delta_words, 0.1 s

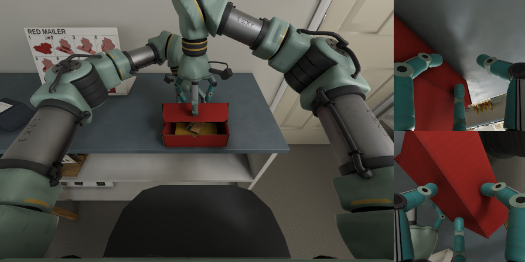R -5 298 381, 0 100 -3, -87 -1 -50, 73, tips 0 -44 146, 38 22 146, -38 22 147. L -12 409 513, 31 95 -1, 1 1 100, 59, tips 0 38 146, 33 -18 146, -32 -19 146. Base. Head 0 49. Camera 1270, 0 75 66, 100 0 0

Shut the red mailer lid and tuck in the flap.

R right 1 down 19 away 7 tipaway 2 open 1t500500500i500500500m499500500 L right 1 near 1 open 1i500498501m500500500 B500500500
